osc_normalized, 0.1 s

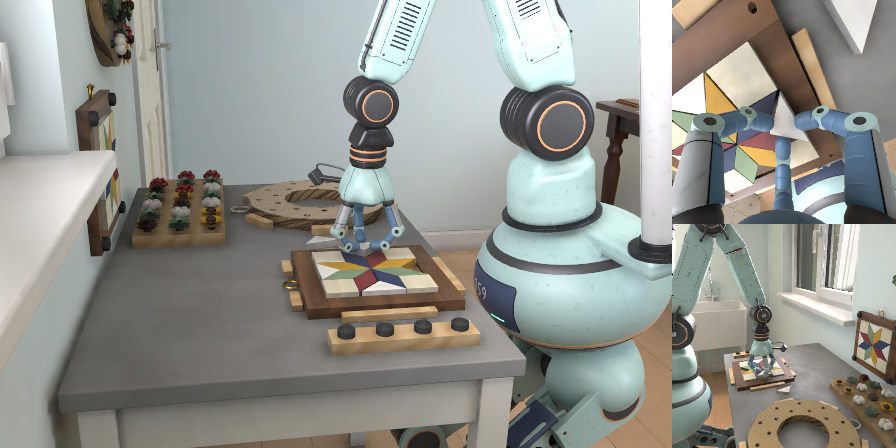R 254 -48 34, 0 -6 -100, -91 -41 3, 24, tips 0 -21 132, 19 10 133, -16 8 132. Base. Camera 597 993 443, -26 -91 -32, -96 27 1

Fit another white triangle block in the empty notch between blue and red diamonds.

[-0.005, 0.007, -0.009, 0.000, 0.000, 0.000, 0.72, 0.000, 0.000, 0.000, 0.000, 0.000, 0.000, 0.000, 0.000, 0.000, 0.000, 0.000, 0.000]
